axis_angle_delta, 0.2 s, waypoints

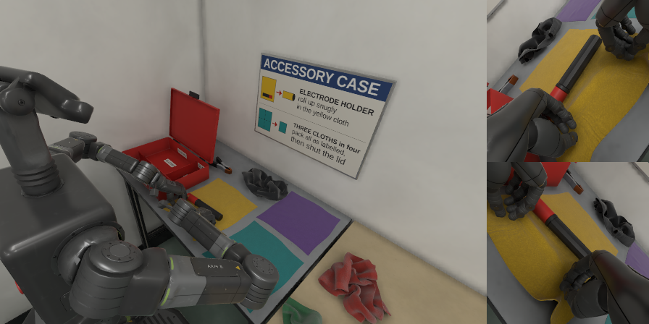R 375 -17 812, 0 0 -100, 96 28 0, 0, tips 15 53 117, 22 56 123, 4 56 122, -13 57 122, -27 59 110. L 391 154 815, 0 0 -100, -92 40 0, 3, tips 15 -39 124, 21 -56 125, 4 -57 125, -12 -55 122, -27 -57 110. Base. Camera -5 -537 1559, 64 54 -55, 67 -74 5

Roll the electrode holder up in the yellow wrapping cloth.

right position: 0.2 0.0 -0.2; rotation: -0.86 0.39 -0.33 0.1; thumb: 0.5 1.8 -1.1; index: -0.1 -1.5 -0.6; middle: 0.1 -0.5 -0.2; ring: 0.0 -0.2 0.0; little: 0.0 -0.2 0.0
left position: 0.1 -0.1 -0.3; rotation: 0.27 0.95 0.18 0.1; gripper: 0.0; thumb: 0.0 -0.5 0.0; index: 0.0 0.3 0.0; middle: 0.0 0.4 0.1; ring: 0.0 0.6 0.0; little: 0.0 0.6 0.0
base: 0.0 0.0 0.0
